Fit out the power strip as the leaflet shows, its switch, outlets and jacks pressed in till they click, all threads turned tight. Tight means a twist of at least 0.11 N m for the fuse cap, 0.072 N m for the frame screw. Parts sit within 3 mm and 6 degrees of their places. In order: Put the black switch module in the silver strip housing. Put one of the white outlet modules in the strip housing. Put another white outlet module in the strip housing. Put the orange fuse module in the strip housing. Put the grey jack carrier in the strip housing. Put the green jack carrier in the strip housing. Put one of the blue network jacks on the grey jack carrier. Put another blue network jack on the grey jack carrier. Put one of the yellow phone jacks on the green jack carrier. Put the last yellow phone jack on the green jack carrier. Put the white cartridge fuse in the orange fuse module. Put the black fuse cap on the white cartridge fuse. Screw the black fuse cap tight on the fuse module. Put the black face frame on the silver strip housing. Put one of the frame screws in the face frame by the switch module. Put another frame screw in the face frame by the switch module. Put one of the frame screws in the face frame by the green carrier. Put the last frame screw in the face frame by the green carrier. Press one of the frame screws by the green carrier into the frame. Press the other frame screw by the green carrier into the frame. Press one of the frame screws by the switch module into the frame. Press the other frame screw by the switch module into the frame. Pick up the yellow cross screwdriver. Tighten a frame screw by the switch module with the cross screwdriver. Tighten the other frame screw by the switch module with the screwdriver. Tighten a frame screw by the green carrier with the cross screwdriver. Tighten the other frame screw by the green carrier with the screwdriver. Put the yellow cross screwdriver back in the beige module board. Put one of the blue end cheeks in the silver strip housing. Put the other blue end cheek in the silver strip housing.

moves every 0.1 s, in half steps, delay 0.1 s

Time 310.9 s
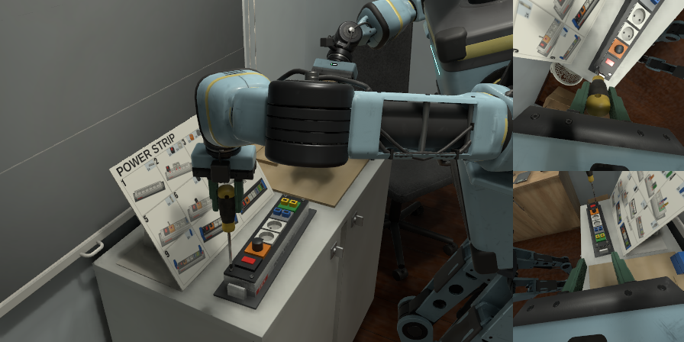C530 R541627547463562431412500547046e631574609 L483637447500600501600500496033e513559379

L500498500500394500500e502486505
L498498499500394500500
L498500499500394500500
L500502500500396500500e501486507
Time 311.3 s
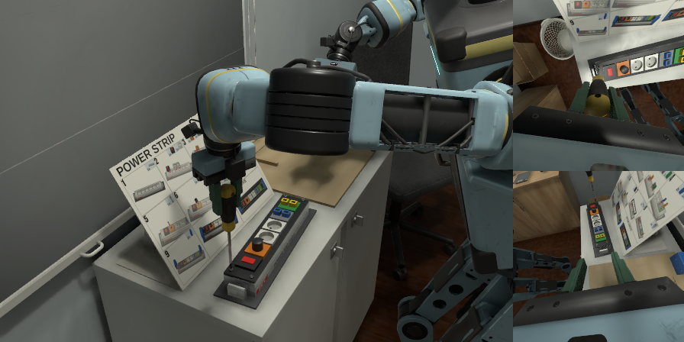C530 R541627547463562431412500547046e631574609 L482636447499600501573500569033e513556380

L500498500502396501500
L500498500500394500500
L501498498500394500500e502484510
L500500500500394500500
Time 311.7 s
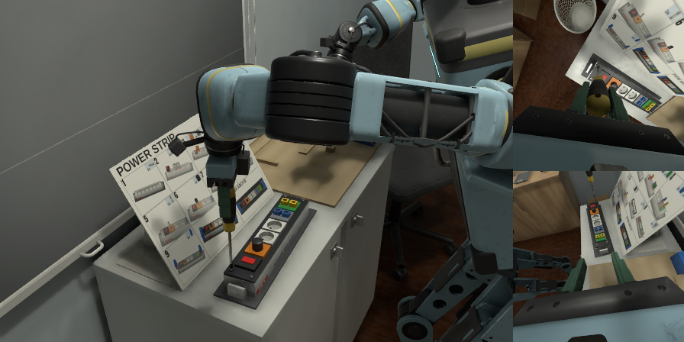C530 R541627547463562431412500547046e631574609 L482637447499600500501500600033e513554382

L500502500501404498500
L500506500500440500500
L500510500500486500500
L500508500500542500500e499506497
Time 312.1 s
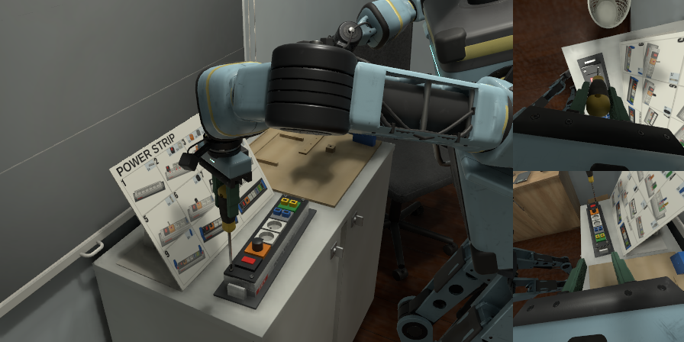C530 R541627547463562431412500547046e631574609 L482637447499600500440500580033e514551383

L500504500500584500500e498510495
L500506500500602500500
L500506500500606500500
L501504498500608500500e499512493
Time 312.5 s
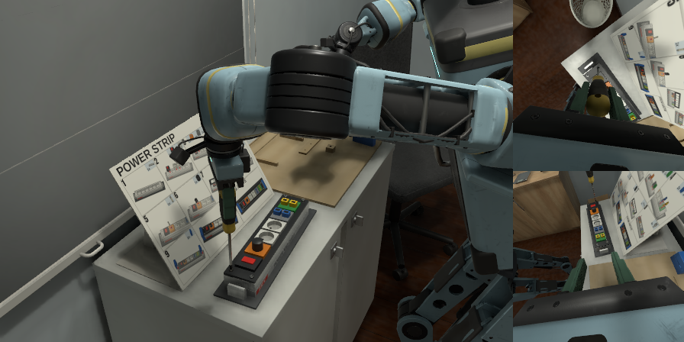C530 R541627547463562431412500547046e631574609 L482638447499600500486500599033e513553383

L501504498500608500500
L502504501500606500500
L502504501498606499500
L501504498500608500500e498512495
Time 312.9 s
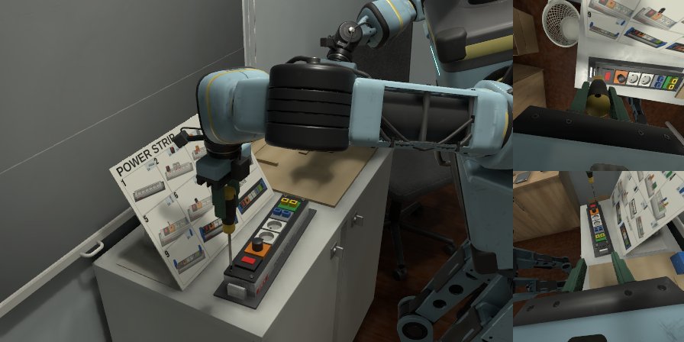C530 R541627547463562431412500547046e631574609 L483638447499600501561500579033e513556381

L501504498500608500500
L503504499500606500500
L501504498498606499500
L501504498498606499500e498510499
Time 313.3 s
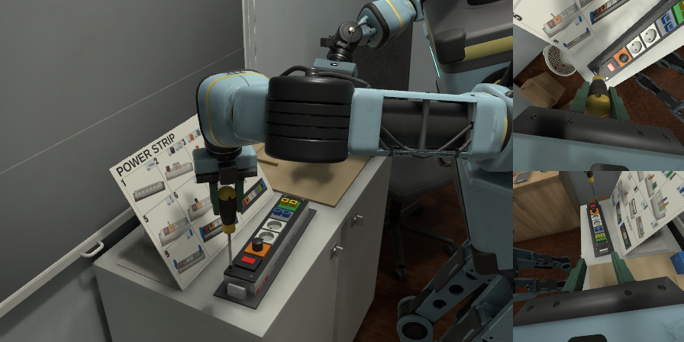C530 R541627547463562431412500547046e631574609 L483638447499600501599500511033e513559380

L501504498498606499500
L501504498500606500500
L501504498500606500500e499510497
L501504498498606499500
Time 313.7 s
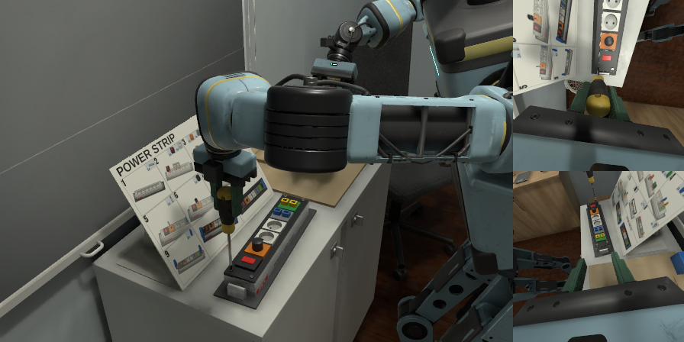C530 R541627547463562431412500547046e631574609 L483638447500600501577500436033e513561379

L501504498498606499500
L501504498500606500500e500506500
L501504498500606500500
L500504500498606499500
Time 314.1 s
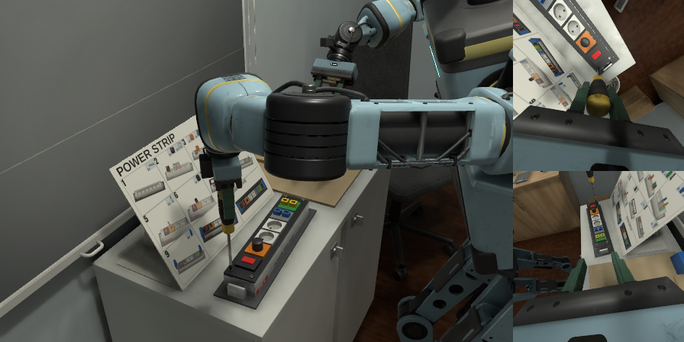C530 R541627547463562431412500547046e631574609 L483638447501600500507500400033e512562379

L500504500498606499500
L501504498500604500500e499504497
L499504497500598500500
L500504500500562500500
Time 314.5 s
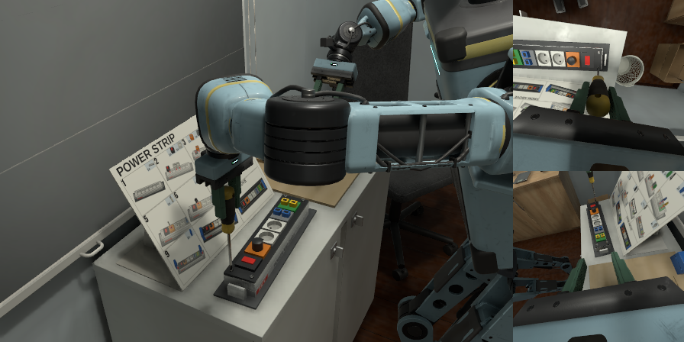C530 R541627547463562431412500547046e631574609 L483638447500600499433500425033e512564379

L500504500
hold
hold
L500500500
L500494500500492500500
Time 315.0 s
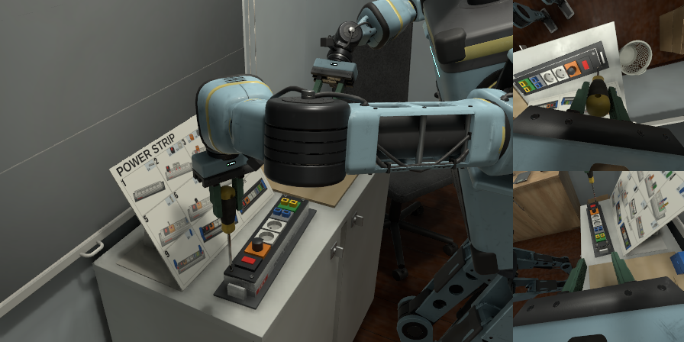C530 R541627547463562431412500547046e631574609 L483638447500600499416500446033e512564378

L500492500501456498500
L500494500501416498500e502490501
L500498500500398500500
L499498502500394500500
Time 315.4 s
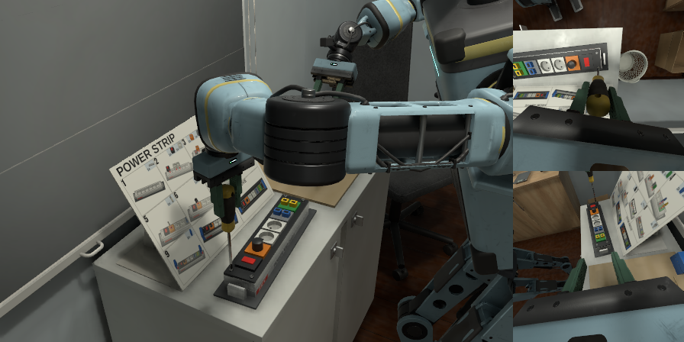C530 R541627547463562431412500547046e631574609 L483637447501600500437500422033e512563378

L500500500500396500500
L500500500500396500500e502490501
L500500500500396500500
L501500503502394501500
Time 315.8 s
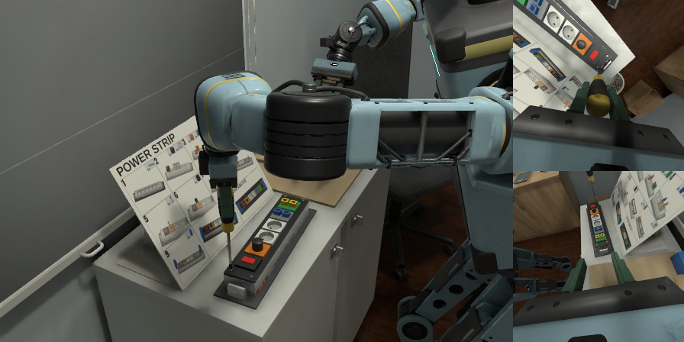C530 R541627547463562431412500547046e631574609 L483637447501600500512500401033e513562379

L501500503502394501500e501488503
L500498500500396500500
L500500500501396498500
L500500500501394498500
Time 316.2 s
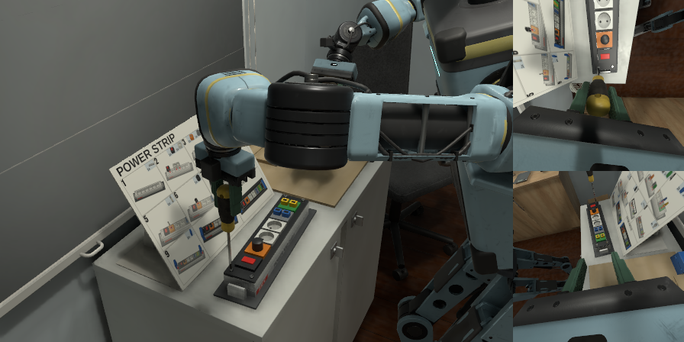C530 R541627547463562431412500547046e631574609 L483637447500600501580500440033e513560379

L498500499500394500500e501484507
L497500501500396500500
L499498502500396500500
L500500500500396500500
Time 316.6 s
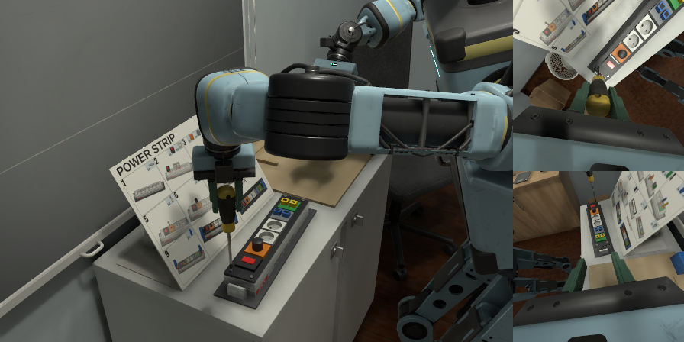C530 R541627547463562431412500547046e631574609 L483637447500600501599500516033e513557380

L500500500500396500500
L500500500500394500500e502486505
L500500500500394500500
L500498500500394500500e503482508
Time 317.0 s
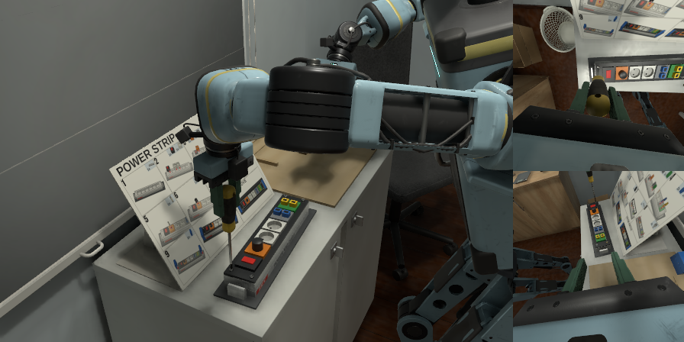C530 R541627547463562431412500547046e631574609 L482637447499600501557500582033e513555381

L499500497500394500500
L498498499500394500500
L501502498500394500500e502484510
L500500500500402500500
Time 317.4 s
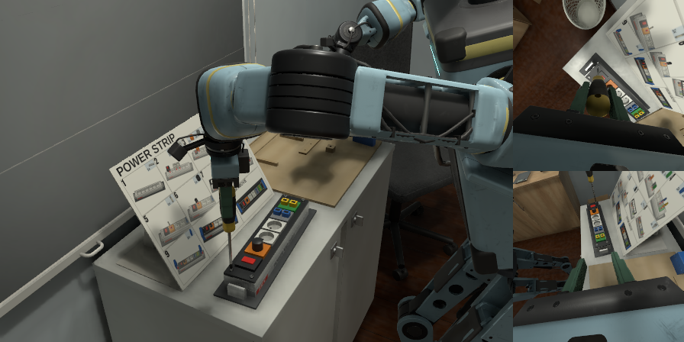C530 R541627547463562431412500547046e631574609 L482637447499600500481500598033e514552383

L500506500500440500500
L500510500500488500500
L500508500500542500500
L500504500500584500500
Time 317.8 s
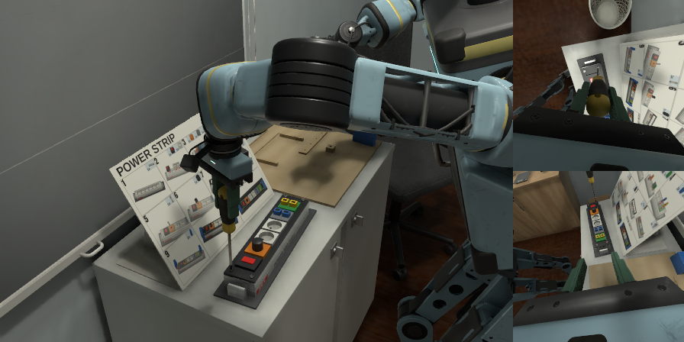C530 R541627547463562431412500547046e631574609 L482638447499600500440500580033e514551384

L500506500500602500500e498516490
L500506500500606500500
L500504500500606500500
L500504500500608500500e498512495
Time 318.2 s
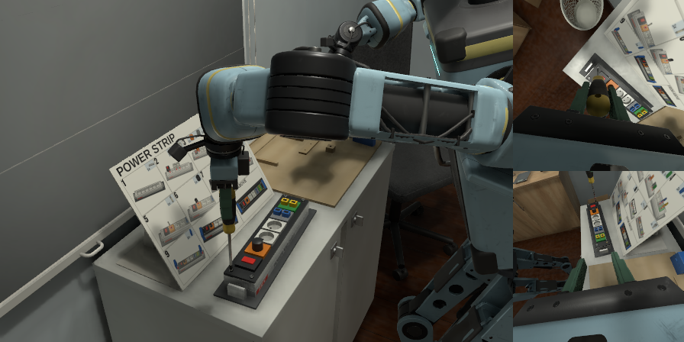C530 R541627547463562431412500547046e631574609 L482638447499600500506500600033e513554382

L501504498500608500500
L503504499500606500500
L503504499500608500500
L502504501498608499500e498514495
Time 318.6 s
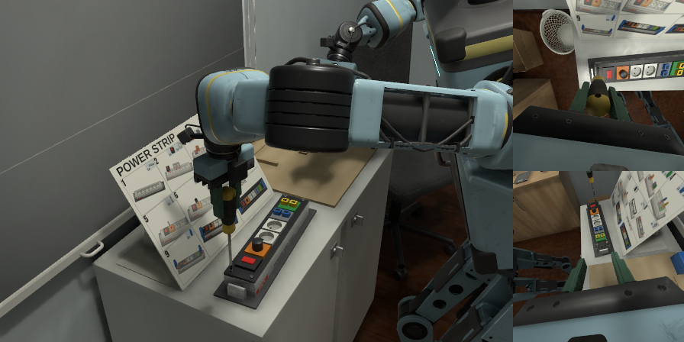C530 R541627547463562431412500547046e631574609 L483638447499600501576500565033e513556381

L500504500498606499500
L501504498500606500500e499510497
L501504498500608500500
L501504498500608500500
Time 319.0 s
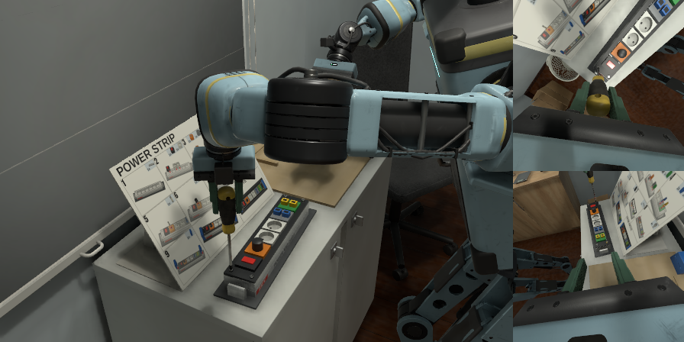C530 R541627547463562431412500547046e631574609 L483638447500600501600500491033e513559380

L501504498500608500500
L501504498500608500500e498508499
L501504498500606500500
L500504500500604500500
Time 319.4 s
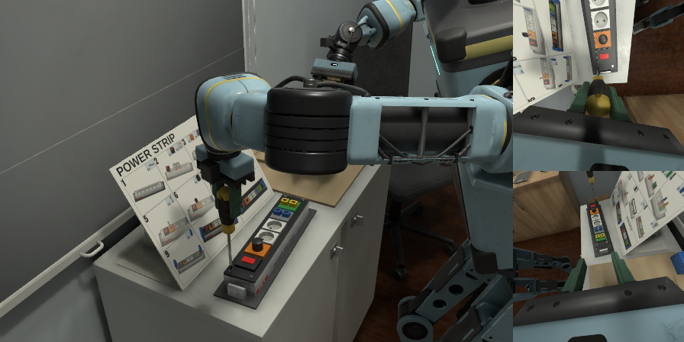C530 R541627547463562431412500547046e631574609 L483638447501600501562500421033e513561379

L500504500500608500500e498506504
L500504500500608500500
L500504500500606500500
L498504499500606500500
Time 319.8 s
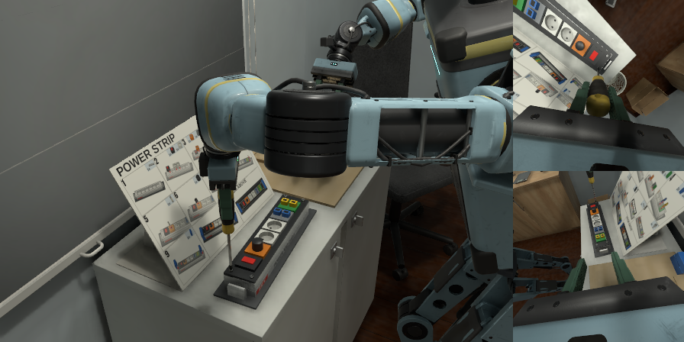C530 R541627547463562431412500547046e631574609 L483638447501600500487500401033e512562379

L498504499500606500500
L500504500500598500500e500506496
L500504500500560500500
L500504500500522500500
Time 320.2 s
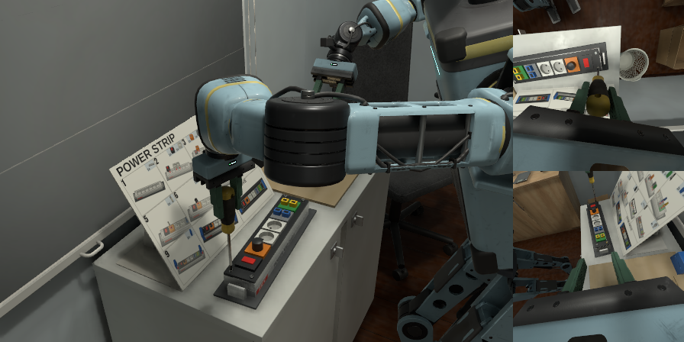C530 R541627547463562431412500547046e631574609 L483638447501600499421500439033e512564379

hold
hold
L500500500
L500496500500492500500
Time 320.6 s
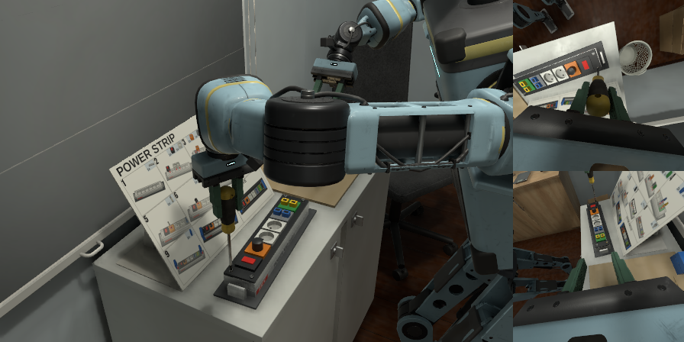C530 R541627547463562431412500547046e631574609 L483638447500600499416500446033e512564379

L500494500500456500500
L500494500500416500500e503488499
L500496500502398501500
L502498501502394501500
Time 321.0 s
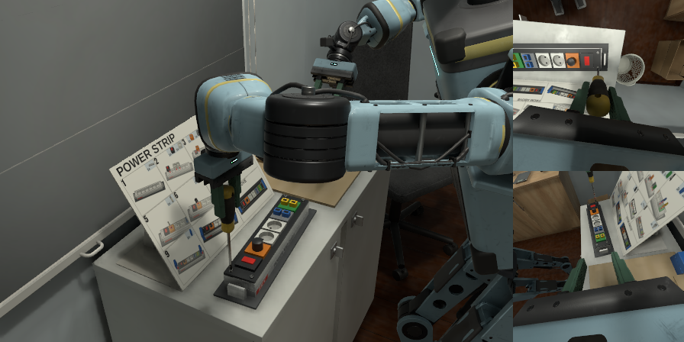C530 R541627547463562431412500547046e631574609 L483637447501600499446500416033e512563379

L502500501501392498500e501490503
L500500500501394498500
L499500502500394500500
L500500500500394500500
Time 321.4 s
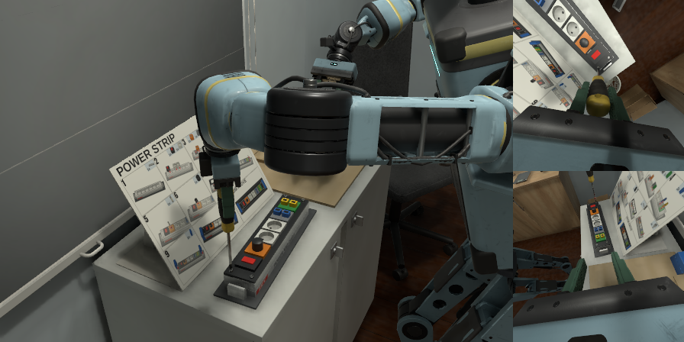C530 R541627547463562431412500547046e631574609 L483637447501600500524500403033e513561379

L500498500500394500500e502488501
L500500500500394500500
L499500502502394501500
L499500502502394501500e501490503
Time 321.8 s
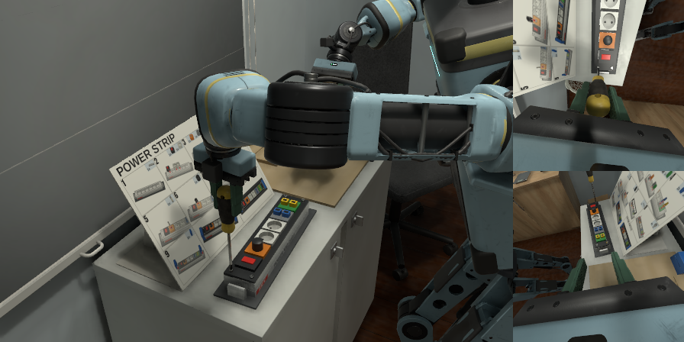C530 R541627547463562431412500547046e631574609 L483637447501600501586500450033e513560379

L498500499500394500500
L500500500501394498500
L500498500500392500500e502486505
L498500499500400500500
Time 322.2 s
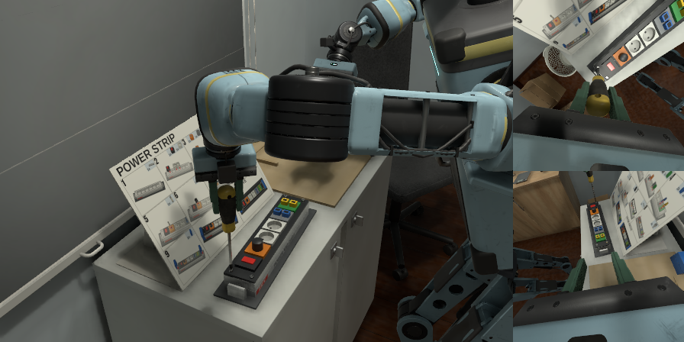C530 R541627547463562431412500547046e631574609 L483637447500600501596500528033e513558380

L500506500500440500500
L500512500500486500500
L500508500500532500500
L500506500500566500500e498508499
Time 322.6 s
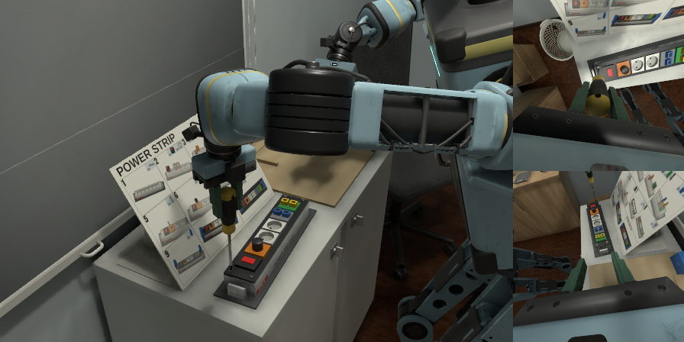C530 R541627547463562431412500547046e631574609 L483638447499600501582500557033e513557381

L501506498500582500500
L501506498500586500500
L501506498500588500500
L500506500500586500500e499508497
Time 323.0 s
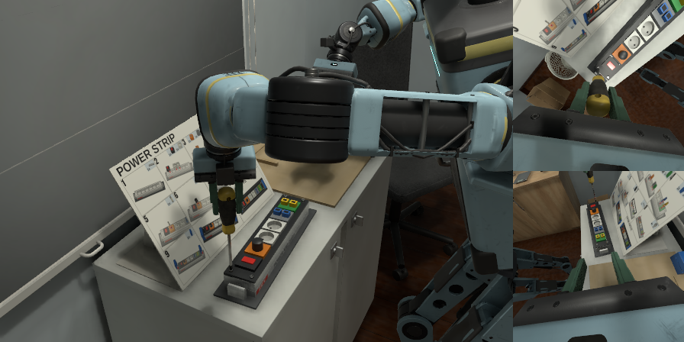C530 R541627547463562431412500547046e631574609 L483638447500600501600500500033e513558380

L501506498500586500500
L500506500500580500500
L500506500500550500500
L500506500500520500500
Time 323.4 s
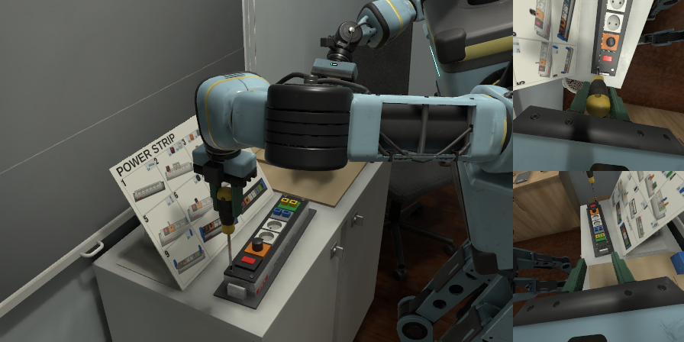C530 R541627547463562431412500547046e631574609 L483638447501600501584500445033e513560379

hold
hold
L501506498500546500500e499500502
L501506498500582500500
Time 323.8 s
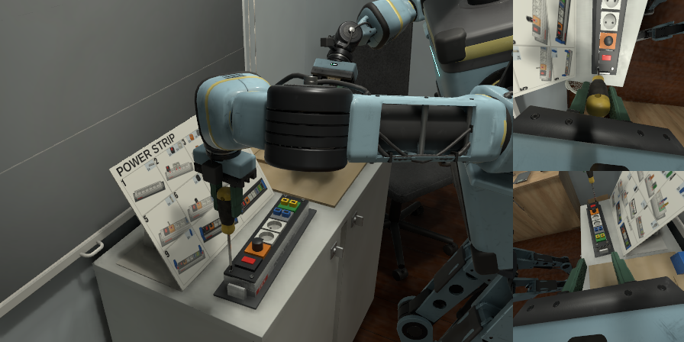C530 R541627547463562431412500547046e631574609 L483638447501600501579500438033e513560379

L501506498500560500500
L500506500500526500500
hold
hold
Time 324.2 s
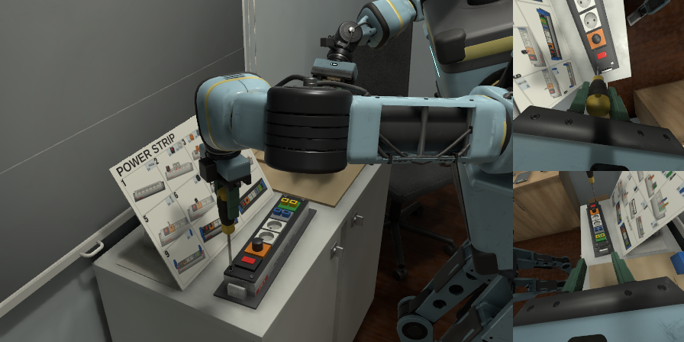C530 R541627547463562431412500547046e631574609 L483638447501600501553500415033e513561379

L500502500500496500500
L500500500500492500500
L500494500500494500500
L500482500
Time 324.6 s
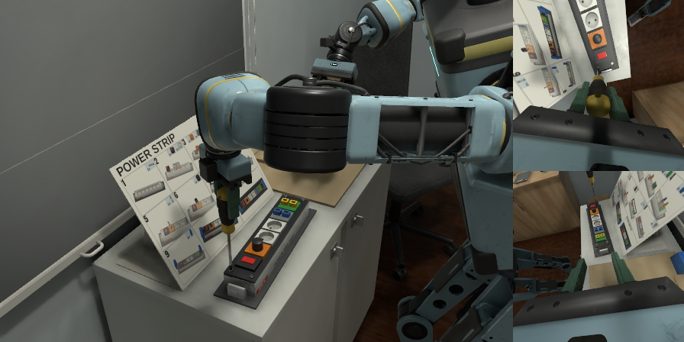C530 R541627547463562431412500547046e631574609 L483638447501600501556500417033e512561379

L500462500500492500500
L504450506500484500500
L519460538500476500500
L535476575500472500500e491474560
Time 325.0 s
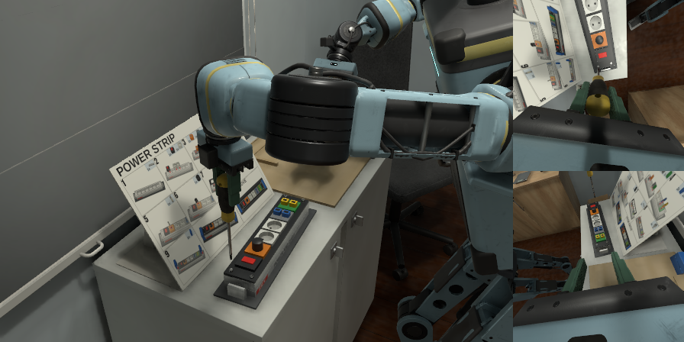C530 R541627547463562431412500547046e631574609 L484630449500600501563501422033e513557379

L544490593498470499500
L548496599500470500500
L550502598501470498500
L547500596500470500500
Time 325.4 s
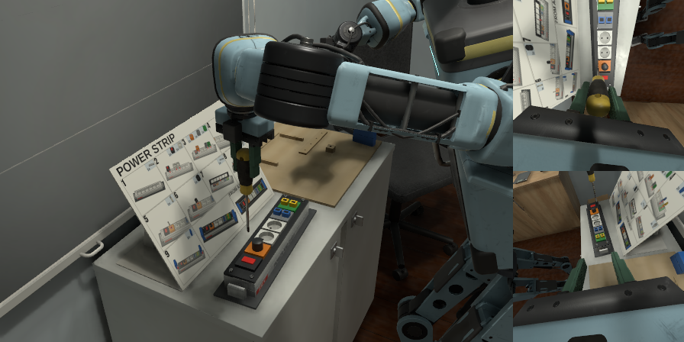C530 R541627547463562431412500547046e631574609 L493628469501600500579500439033e511553394

L546498598502470501500
L548500599502470501500e509494591
L548502599500470500500e516494595
L548500599500470500500e521498595
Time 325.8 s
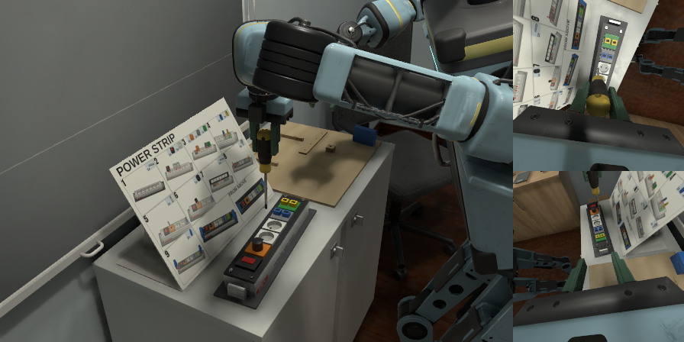C530 R541627547463562431412500547046e631574609 L503628491501600500591500459033e511553414

L547500596502470501500e525502590
L544500593502472501500
L535496575500478500500
L527502551500476500500
